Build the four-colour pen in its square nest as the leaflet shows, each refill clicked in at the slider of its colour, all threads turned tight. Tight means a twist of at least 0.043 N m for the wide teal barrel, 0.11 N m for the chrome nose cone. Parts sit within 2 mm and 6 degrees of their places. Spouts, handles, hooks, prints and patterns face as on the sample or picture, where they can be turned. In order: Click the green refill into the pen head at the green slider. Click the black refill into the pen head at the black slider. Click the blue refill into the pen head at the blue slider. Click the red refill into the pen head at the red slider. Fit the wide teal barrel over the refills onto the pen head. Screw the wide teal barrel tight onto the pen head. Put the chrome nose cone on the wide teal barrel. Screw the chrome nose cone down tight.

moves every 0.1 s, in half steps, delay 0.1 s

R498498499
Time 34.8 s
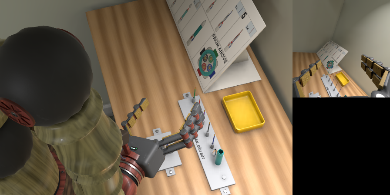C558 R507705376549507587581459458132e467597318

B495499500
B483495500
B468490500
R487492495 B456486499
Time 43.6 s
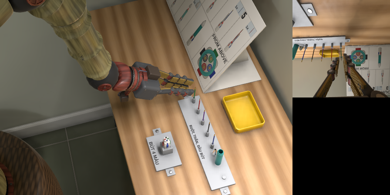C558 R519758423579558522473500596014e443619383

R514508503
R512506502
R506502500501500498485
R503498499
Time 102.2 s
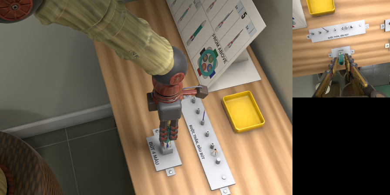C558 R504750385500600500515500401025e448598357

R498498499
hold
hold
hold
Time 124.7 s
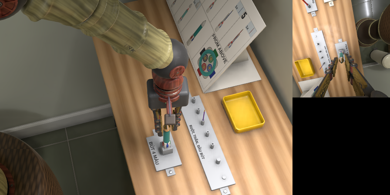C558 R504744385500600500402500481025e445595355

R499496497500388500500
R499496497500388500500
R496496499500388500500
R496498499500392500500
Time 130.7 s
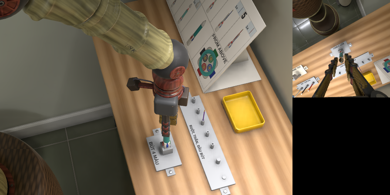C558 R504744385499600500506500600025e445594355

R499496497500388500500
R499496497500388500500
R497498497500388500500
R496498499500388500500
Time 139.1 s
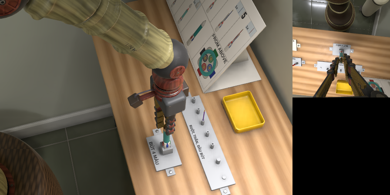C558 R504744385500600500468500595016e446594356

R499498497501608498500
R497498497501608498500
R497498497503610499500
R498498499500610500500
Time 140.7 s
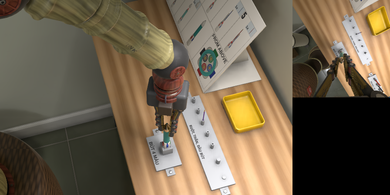C558 R504745385499600500599501485016e446594355

R498496499500496500500
hold
hold
hold
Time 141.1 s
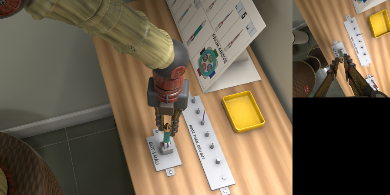C558 R504744385499600500599501489020e446594355

R497498497501500498540
R499494497500500500540
R498486499500500500540
R498470499500500500540
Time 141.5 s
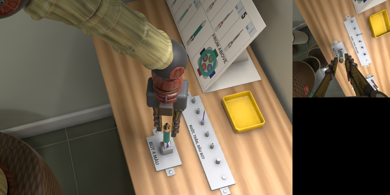C558 R504744385500600500599500489025e446594355

R497452497500500500540
R499432497500500500535
R499424497
R498428499
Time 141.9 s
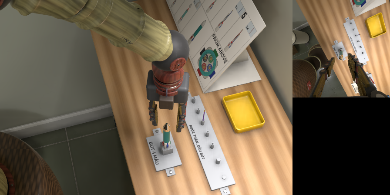C558 R504736385500600500599500489052e441590353

R496442499
R498462499
R499480497
hold
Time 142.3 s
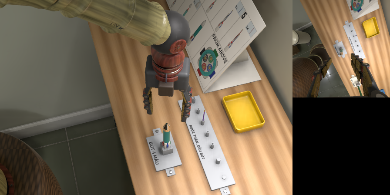C558 R504724385500600500599500489070e435585350

hold
hold
hold
hold
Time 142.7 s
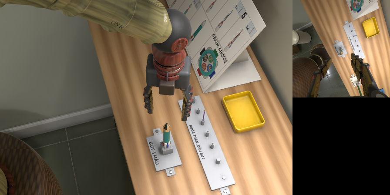C558 R504723385499600500599501489070e434585350

hold
hold
hold
hold
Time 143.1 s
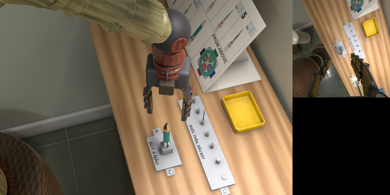C558 R504723385499600500599501489070e434585350

hold
hold
hold
hold
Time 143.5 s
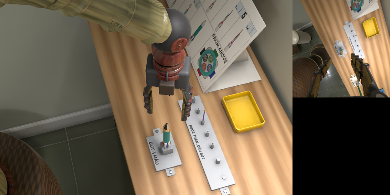C558 R504723385499600500599501489070e434585350

done
